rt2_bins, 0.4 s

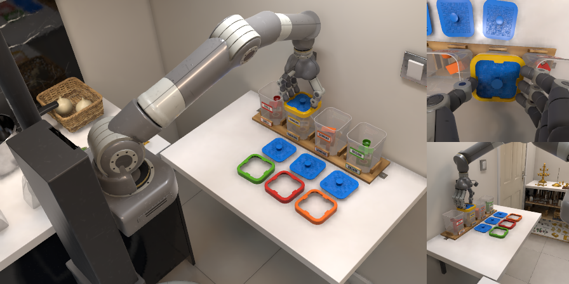R 764 -29 167, 1 0 -100, 1 100 0, 76, tips 0 -51 176, 30 48 178, 0 49 178, -30 48 178. Camera -301 -829 1193, 46 58 -67, 71 -70 -11

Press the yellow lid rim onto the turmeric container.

0 128 127 113 127 130 128 126 128 127 128 128 128 128 128 128 128 128 128 128
